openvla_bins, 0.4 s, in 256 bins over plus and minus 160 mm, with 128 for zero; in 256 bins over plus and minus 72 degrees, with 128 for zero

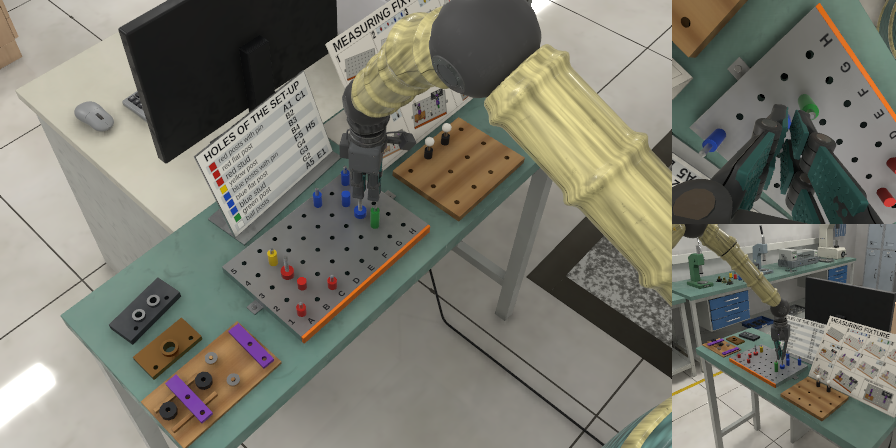R 59 -68 1452, 2 61 79, -21 78 -59, 6. Camera 1212, -3 -61 -79

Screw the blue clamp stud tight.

129 128 128 128 129 128 47
